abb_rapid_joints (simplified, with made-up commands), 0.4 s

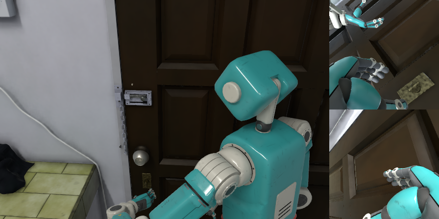R joints -9 13 -51 113 -33 -71 56, 207 -10 719, 0 0 -100, 100 0 0, 63, tips 10 -8 81, 14 69 82, 3 70 83, -8 70 80, -19 69 68. L joints 16 55 -36 78 -34 54 -9, 337 177 796, 82 -47 -34, 50 87 0, 41, tips 10 -5 82, 14 -56 83, 3 -56 83, -8 -57 80, -18 -58 72. Torso joints 334. Camera -279 529 1523, 71 -52 -47, -59 -81 -1
T_ROB_R: MoveAbsJ [-9.2,13.2,-50.9,113.0,-33.1,-71.4,55.9], v10, fine, tool0;
T_ROB_R: g_MoveTo 63.4;
T_ROB_R: Set_thumb [9.8,-7.6,81.3];
T_ROB_R: Set_index [13.9,69.4,82.1];
T_ROB_R: Set_middle [2.6,69.8,82.7];
T_ROB_R: Set_ring [-8.3,70.1,80.3];
T_ROB_R: Set_little [-18.6,68.6,67.6];
T_ROB_L: MoveAbsJ [15.6,54.9,-36.4,78.4,-34.0,54.3,-9.1], v10, fine, tool0;
T_ROB_L: g_MoveTo 40.6;
T_ROB_L: Set_thumb [9.8,-5.5,82.5];
T_ROB_L: Set_index [13.9,-56.1,83.0];
T_ROB_L: Set_middle [2.7,-55.9,82.8];
T_ROB_L: Set_ring [-8.2,-56.6,80.3];
T_ROB_L: Set_little [-17.8,-58.2,71.6];
Set_torso [333.9];

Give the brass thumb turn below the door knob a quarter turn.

T_ROB_R: MoveAbsJ [-9.1,13.2,-50.9,112.6,-33.1,-71.2,56.0], v10, fine, tool0;
T_ROB_L: MoveAbsJ [20.4,50.6,-38.8,73.9,-36.6,54.5,-7.8], v50, fine, tool0;
T_ROB_L: g_MoveTo 33.1;
T_ROB_L: Set_thumb [9.8,-8.5,82.5];
T_ROB_L: Set_index [13.9,-52.0,83.0];
T_ROB_L: Set_middle [2.7,-50.9,82.8];
T_ROB_L: Set_ring [-8.2,-51.6,80.3];
T_ROB_L: Set_little [-17.8,-52.2,71.6];
